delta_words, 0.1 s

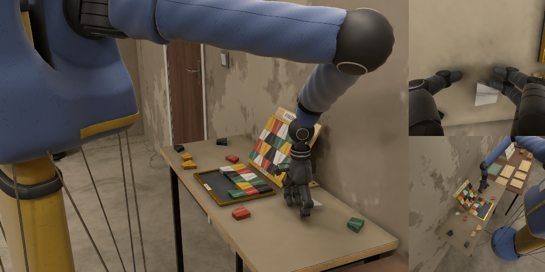R 272 658 1152, 0 100 0, -13 0 99, 56, tips 0 -40 164, 15 38 166, -15 39 166. Base. Camera 669, -1 33 94, 100 4 0

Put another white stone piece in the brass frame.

R up 2 away 1 tipaway 0 open 1t500499501i500500500m500499500 B500500500
